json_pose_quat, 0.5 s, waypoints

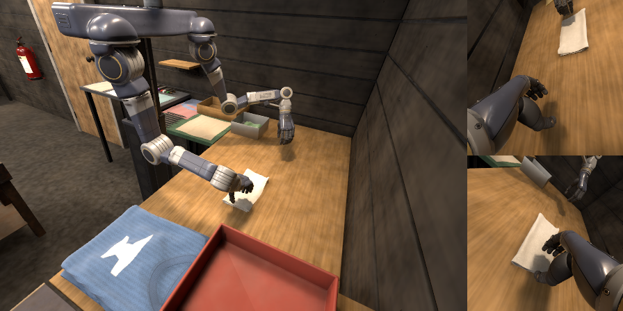R 427 -73 859, 0 13 -99, 3 99 13, 49, tips 15 15 125, 21 78 125, 5 79 125, -12 79 122, -28 81 109. L 462 381 914, -5 7 -100, -54 83 9, 53, tips 15 -13 124, 21 -81 125, 4 -81 125, -13 -81 122, -27 -83 109. Base. Camera 674 -651 1469, -36 75 -55, 89 46 5
{"right": {"position": [0.427, -0.073, 0.859], "rotation": [0.001, 0.014, 0.998, 0.065], "gripper": 0.049, "thumb": [0.015, 0.015, 0.125], "index": [0.021, 0.078, 0.125], "middle": [0.005, 0.079, 0.125], "ring": [-0.012, 0.079, 0.122], "little": [-0.028, 0.081, 0.109]}, "left": {"position": [0.462, 0.381, 0.914], "rotation": [0.013, 0.284, -0.958, -0.042], "gripper": 0.053, "thumb": [0.015, -0.013, 0.124], "index": [0.021, -0.081, 0.125], "middle": [0.004, -0.081, 0.125], "ring": [-0.013, -0.081, 0.122], "little": [-0.027, -0.083, 0.109]}, "base": [0.000, 0.000, 0.000]}

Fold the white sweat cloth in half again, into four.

{"right": {"position": [0.426, -0.072, 0.839], "rotation": [-0.001, -0.001, 0.998, 0.064], "gripper": 0.048, "index": [0.021, 0.079, 0.125], "middle": [0.004, 0.079, 0.125]}, "left": {"position": [0.461, 0.387, 0.914], "rotation": [0.011, 0.277, -0.960, -0.041], "gripper": 0.052, "thumb": [0.014, -0.013, 0.124], "index": [0.021, -0.080, 0.125], "ring": [-0.013, -0.082, 0.122]}}
